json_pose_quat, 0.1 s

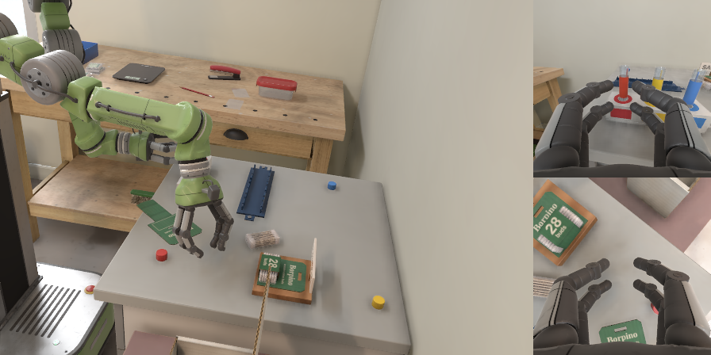R 678 -368 59, 27 -32 -91, -77 -64 0, 33, tips 18 -25 146, 18 24 147, -18 25 147, -18 -24 147. L 519 27 68, 99 16 0, 16 -99 0, 25, tips 18 21 147, 18 -20 147, -18 -20 147, -18 20 147. Base. Camera 831 -1124 679, -5 87 -50, 99 13 11
{"right": {"position": [0.678, -0.368, 0.059], "rotation": [0.092, 0.885, -0.413, 0.195], "gripper": 0.033, "thumb": [0.018, -0.025, 0.146], "index": [0.018, 0.024, 0.147], "middle": [-0.018, 0.025, 0.147], "ring": [-0.018, -0.024, 0.147]}, "left": {"position": [0.519, 0.027, 0.068], "rotation": [0.057, -0.706, -0.054, -0.704], "gripper": 0.025, "thumb": [0.018, 0.021, 0.147], "index": [0.018, -0.020, 0.147], "middle": [-0.018, -0.020, 0.147], "ring": [-0.018, 0.020, 0.147]}, "base": [0.000, 0.000, 0.000]}

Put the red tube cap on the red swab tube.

{"right": {"position": [0.654, -0.364, 0.062], "rotation": [0.075, 0.906, -0.388, 0.153], "gripper": 0.032, "thumb": [0.018, -0.024, 0.146], "index": [0.018, 0.024, 0.146], "middle": [-0.018, 0.024, 0.146]}, "left": {"position": [0.518, 0.028, 0.068], "gripper": 0.026, "index": [0.018, -0.021, 0.147], "middle": [-0.018, -0.021, 0.147], "ring": [-0.018, 0.021, 0.147]}}
